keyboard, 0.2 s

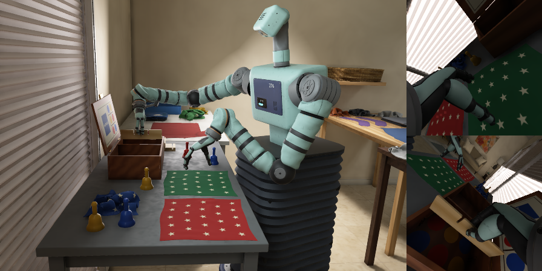R -274 344 1443, 5 100 -8, 4 -8 -100, 0, tips 12 32 104, 18 42 105, 1 43 104. L -8 397 1163, 0 100 0, 91 0 41, 81, tips 13 10 103, 18 -89 104, 3 -89 105. Base. Camera 478, 1 24 97, 100 -3 0

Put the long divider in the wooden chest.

R> f2
